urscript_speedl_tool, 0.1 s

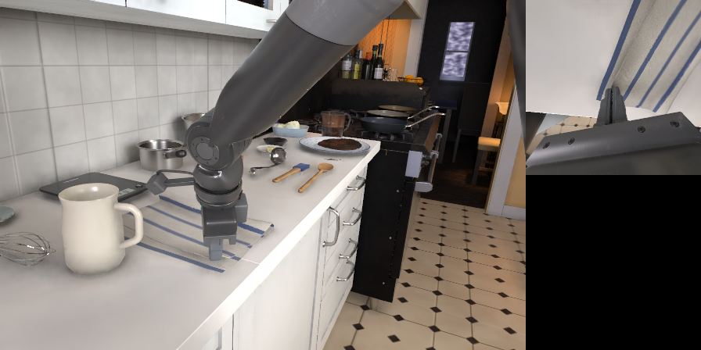R -68 316 570, -7 94 33, -20 -33 92, 1. Camera 1257, 1 30 95, 100 -4 0

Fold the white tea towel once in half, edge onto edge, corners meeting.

speedl(in_tool([-0.011, -0.055, -0.009, -0.02, 0.16, -0.28]), a=5)
rq_move(254)
